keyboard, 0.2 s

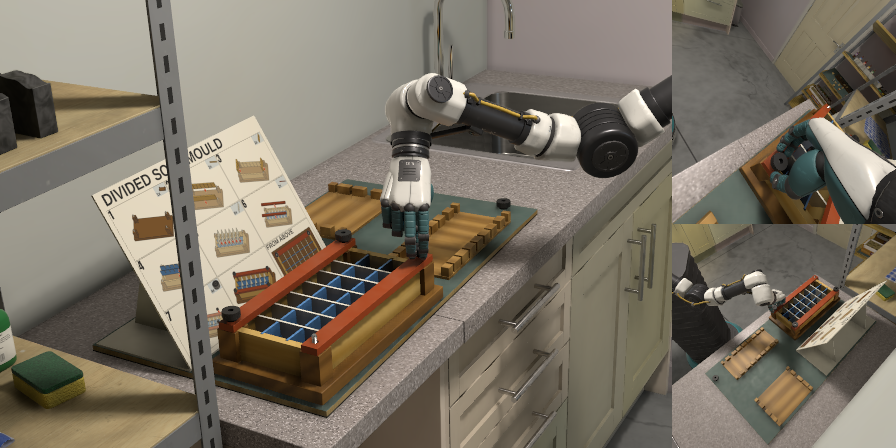R 92 701 1550, -1 100 1, -15 1 -99, 30, tips 15 24 124, 24 69 125, 6 69 125, -9 40 66, -22 39 59. Base. Camera 815, -2 39 92, 100 6 0

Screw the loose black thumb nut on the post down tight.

> f1 q15 x9 thumb 0 1 0 index 0 -1 0 middle 0 -1 0
